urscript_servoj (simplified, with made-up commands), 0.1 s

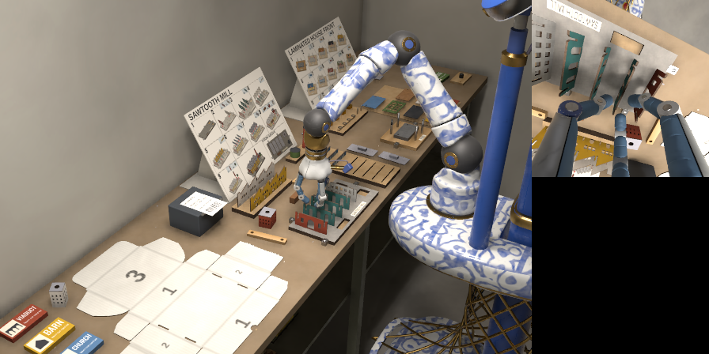R joints 16 37 67 113 -41 60 -11, 396 237 69, 1 -2 -100, 13 99 -2, 26, tips 0 -21 147, 18 11 146, -18 11 147. Torso joints 515. Base. Camera -367 1712 1180, 45 -72 -53, -85 -53 -1
servoj([0.2752, 0.6378, 1.1772, 1.9646, -0.7215, 1.0388, -0.2000])
rq_move(208)
set_thumb([0.000, -0.021, 0.147])
set_index([0.018, 0.011, 0.146])
set_middle([-0.018, 0.011, 0.147])
set_torso([0.515])
set_base([0.000, 0.000, 0.0000])

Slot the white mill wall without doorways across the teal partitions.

servoj([0.2511, 0.6445, 1.1206, 1.8813, -0.6912, 1.0700, -0.1181])
rq_move(207)
set_thumb([0.000, -0.021, 0.146])
set_middle([-0.019, 0.011, 0.147])
set_base([0.000, 0.000, -0.0001])
